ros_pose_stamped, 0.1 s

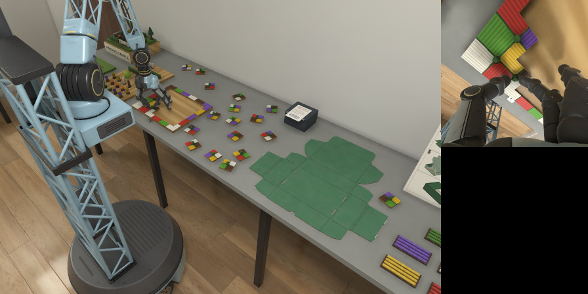R 438 203 46, 0 0 -100, 74 -68 0, 16, tips 0 -20 175, 30 95 176, 0 19 178, -30 95 176. Base. Camera -286 -1077 999, 51 54 -66, 71 -70 -2
pose: {position: {x: 0.4383, y: 0.2031, z: 0.0459}, orientation: {x: -0.915, y: -0.402, z: 0.000, w: 0.001}}
gripper: {position: 0.0157}
thumb: {thumb_x: 0.0000, thumb_y: -0.0198, thumb_z: 0.1753}
index: {index_x: 0.0303, index_y: 0.0953, index_z: 0.1758}
middle: {middle_x: 0.0000, middle_y: 0.0192, middle_z: 0.1782}
ring: {ring_x: -0.0303, ring_y: 0.0946, ring_z: 0.1765}
base: {forward: 0.0000, left: 0.0000, turn_left: 0.000}

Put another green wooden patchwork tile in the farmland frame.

pose: {position: {x: 0.4379, y: 0.2019, z: 0.0543}, orientation: {x: -0.916, y: -0.402, z: 0.000, w: 0.001}}
gripper: {position: 0.0332}
thumb: {thumb_x: 0.0000, thumb_y: -0.0289, thumb_z: 0.1763}
index: {index_x: 0.0303, index_y: 0.1156, index_z: 0.1640}
middle: {middle_x: 0.0000, middle_y: 0.0279, middle_z: 0.1782}
ring: {ring_x: -0.0303, ring_y: 0.1163, ring_z: 0.1642}
base: {forward: 0.0001, left: 0.0000, turn_left: 0.000}
